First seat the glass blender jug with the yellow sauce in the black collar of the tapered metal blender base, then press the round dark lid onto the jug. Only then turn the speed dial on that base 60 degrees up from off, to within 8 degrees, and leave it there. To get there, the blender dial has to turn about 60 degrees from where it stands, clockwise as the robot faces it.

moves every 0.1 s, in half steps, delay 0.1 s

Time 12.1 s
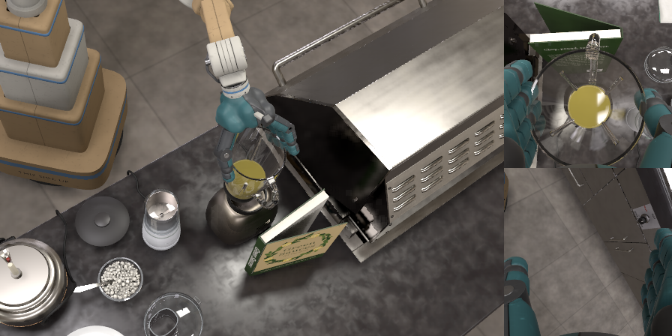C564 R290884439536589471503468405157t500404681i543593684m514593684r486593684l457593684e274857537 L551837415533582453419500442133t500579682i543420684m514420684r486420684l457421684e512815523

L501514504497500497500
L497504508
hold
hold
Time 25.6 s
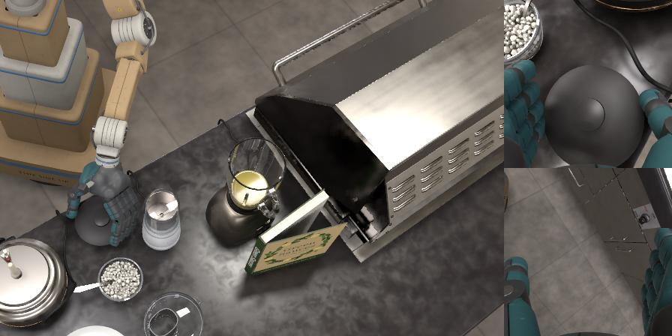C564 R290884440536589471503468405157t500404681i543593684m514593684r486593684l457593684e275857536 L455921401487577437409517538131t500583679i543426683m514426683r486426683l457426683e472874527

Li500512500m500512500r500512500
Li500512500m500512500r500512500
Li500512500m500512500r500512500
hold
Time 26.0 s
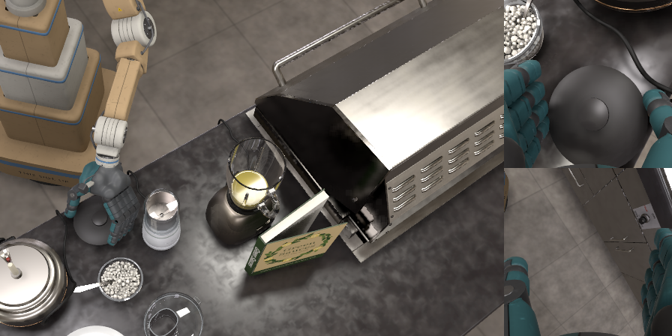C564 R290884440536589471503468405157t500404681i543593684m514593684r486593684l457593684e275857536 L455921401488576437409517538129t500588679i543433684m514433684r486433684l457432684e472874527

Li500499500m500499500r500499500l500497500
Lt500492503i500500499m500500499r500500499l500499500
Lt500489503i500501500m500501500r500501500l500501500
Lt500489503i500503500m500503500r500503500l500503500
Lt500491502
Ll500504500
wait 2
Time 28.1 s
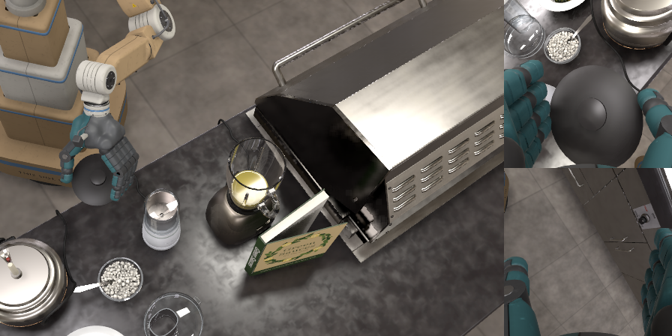C564 R290884440536589471503468405157t500404681i543593684m514593684r486593684l457593684e275857536 L457876414500576435404518520120t500581681i543435683m514435683r486435683l457435683e486864525

L578418493501480499500
L581420490500478500500
L581422493500478500500
L579420494500480497500
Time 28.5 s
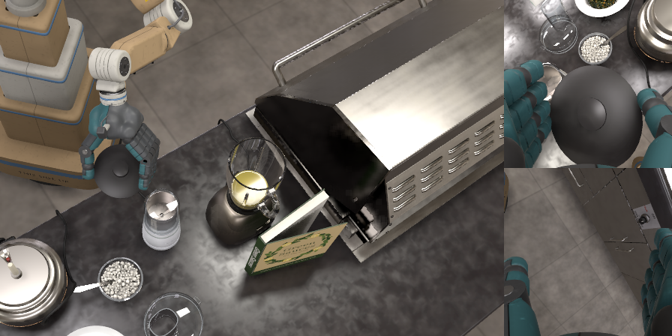C564 R290884440536589471503468405157t500404681i543593684m514593684r486593684l457593684e275857536 L473859412510577437402517505120t500580681i543435683m514435683r486435683l457435683e496850521

L578422493500480497500
L578422493499478499500
L582426494499478499500
L585432497500480497500
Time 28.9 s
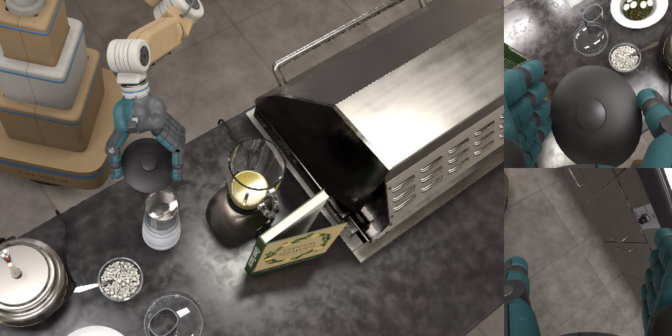C564 R290884440536589471503468405157t500404681i543593684m514593684r486593684l457593684e275857536 L491843410520577439402518490119t500580681i543435683m514435683r486435683l457435684e502836517

L592442498500482497500
L596450500500482497500
L599462505499482499500
L600472507497484497500
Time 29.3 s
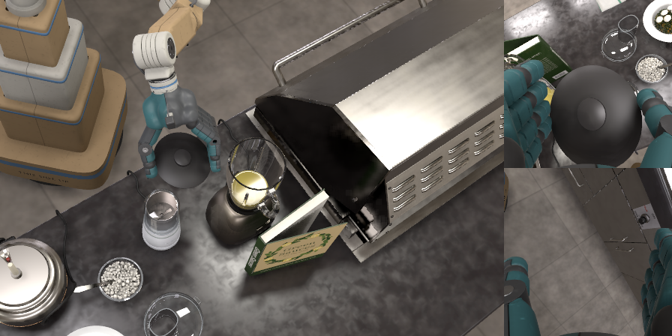C564 R290884440536589471503468405157t500404681i543593684m514593684r486593684l457593684e275857536 L511831409529577444405518477119t500580681i543435684m514435684r486435684l457435684e506824516

L605482511499486496500
L606488512500488497500t500496500i500502500m500502500r500502500l500504501
L603494512500488497500
L600496512499488496500
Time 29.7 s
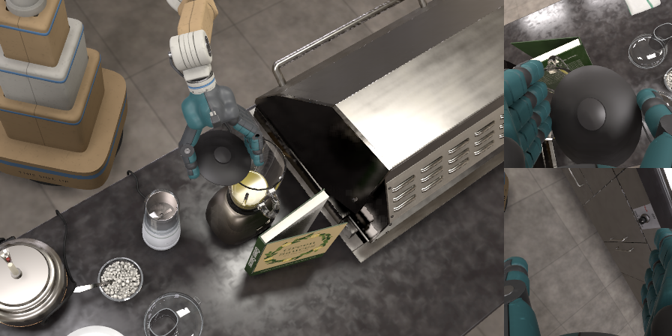C564 R290884440536589471503468405157t500404681i543593684m514593684r486593684l457593684e274857536 L534827410534577447407518467119t500580681i543435684m514435684r486435684l457435684e509817518

L581506512499490496500t500496500i500503500m500503500r500503500l500505500
L558514510500492497500
L531524508t500495501l500505501
L509526506497498497500
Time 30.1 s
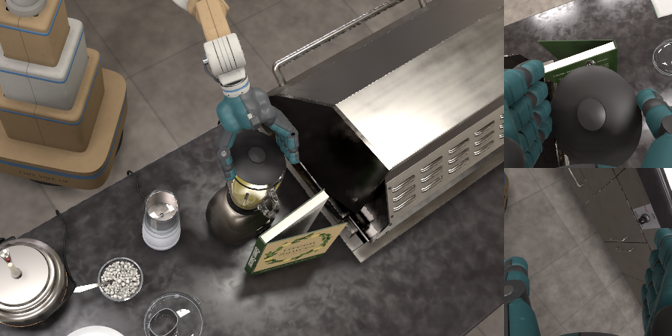C564 R290884440536589471503468405157t500404681i543593684m514593684r486593684l457593684e274857536 L553829411539577450410519460118t500580681i543436683m514436683r486436683l457436683e510814518

L500518506
hold
hold
hold
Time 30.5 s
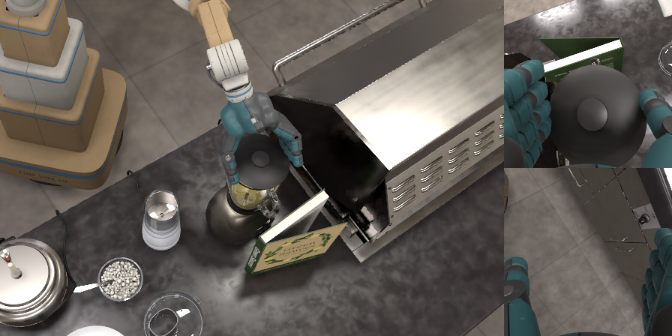C564 R290884440536589471503468405157t500404681i543593684m514593684r486593684l457593684e274857536 L555833411540576449411520459121t500582680i543435684m514435684r486435684l457435684e511816520

L496500504t500490502i500504500m500504500r500504500
L494504506t500487502i500505500m500505500r500505500
L496508507t500486502i500506500m500506500r500506500l500507500
L497508506t500485503l500507501
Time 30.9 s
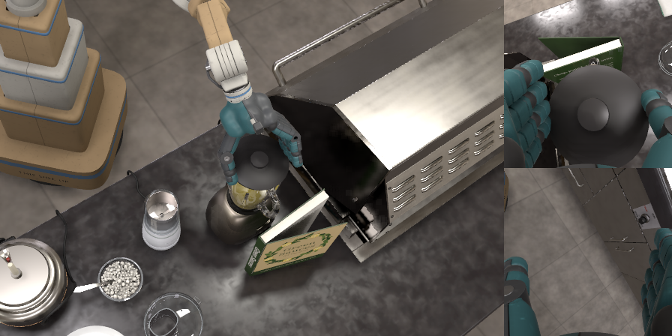C564 R290884440536589471503468405157t500404681i543593684m514593684r486593684l457593684e274857536 L554834411540576449411520459124t500585679i543435684m514435684r486435684l457435684e511816520

L497508506
L497510506t500485503
L497510506t500487503i500506500m500506500r500506500l500507501
L499514504t500486503
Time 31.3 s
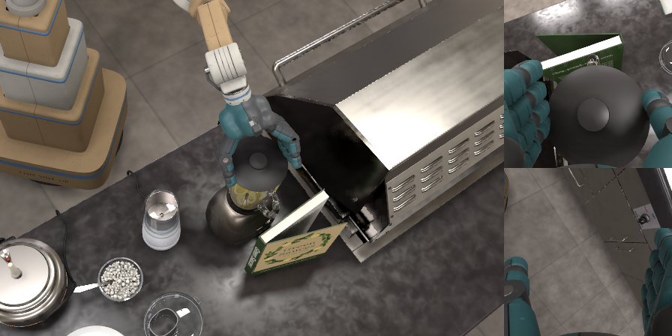C564 R290884440536589471503468405157t500404681i543593684m514593684r486593684l457593684e274857536 L554837411540576449411520459126t500586678i543434683m514434683r486434683l457434683e511818521

L497520503
L497524503
L499526504503500500500t500484504
L499530504t500482505l500508501
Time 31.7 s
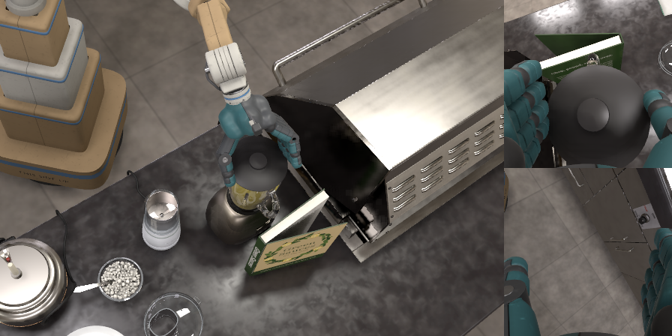C564 R290884440536589471503468405157t500404681i543593684m514593684r486593684l457593684e275857536 L554838411540576448411519459129t500587678i543432683m514432683r486432683l457432683e511818521

L497530503
L497532503t500481505i500509501m500509501r500509501
Lt500479505i500510501m500510501r500510501l500510501
L500530503t500477505i500512501m500512501r500512501l500512501
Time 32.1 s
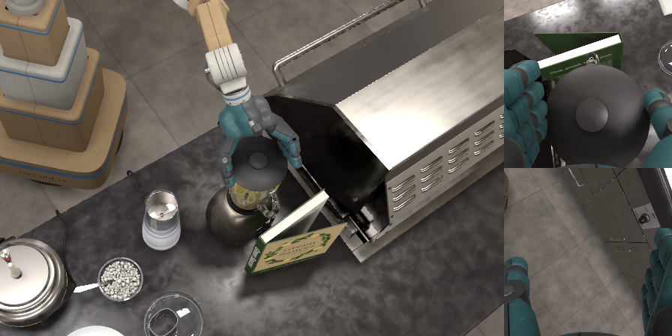C564 R289884440536589471503468405157t500404681i543593684m514593684r486593684l457593684e275856536 L554838411540576448411518459131t500588678i543431683m514431683r486431683l457430683e511819521

Lt500475505
Li500513501m500513501r500513501l500513501
L500528503t500481504i500510501m500510501r500510501l500510501
L500520503t500494501i500503500m500503500r500503500l500503500
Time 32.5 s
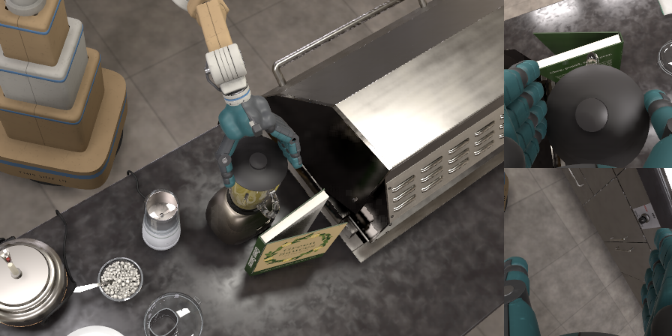C564 R289884440536589471503468405157t500404681i543593684m514593684r486593684l457593684e275856536 L554838411539576449411518459131t500587678i543430683m514430683r486430683l457430683e511819521

L500510503t500501500i500499500m500499500r500499500l500499500
L499506504t500501500i500499500m500499500r500499500l500499500
L499500504t500502500i500498500m500498500r500498500l500498500
L497492506t500502500i500498500m500498500r500498500l500498500
